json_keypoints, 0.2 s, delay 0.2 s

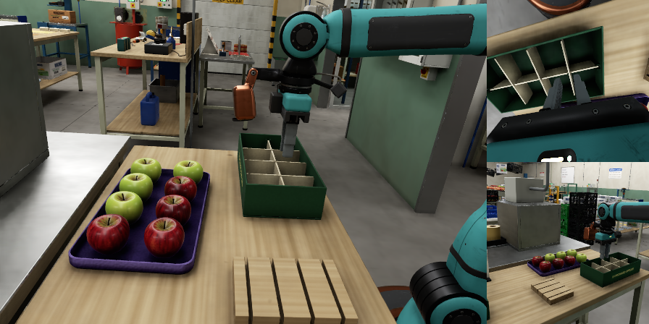R 487 -30 981, 0 0 -100, -6 100 0, 23. Camera 591 675 1238, -2 -92 -39, -100 -1 8
{"arm": {"points": [486.8, -30.0, 1101.3, 488.6, -51.7, 981.3, 486.0, -8.3, 981.3]}}

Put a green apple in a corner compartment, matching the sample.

{"arm": {"points": [600.7, -42.7, 1114.0, 604.0, -90.2, 994.1, 597.9, 4.8, 994.0]}}
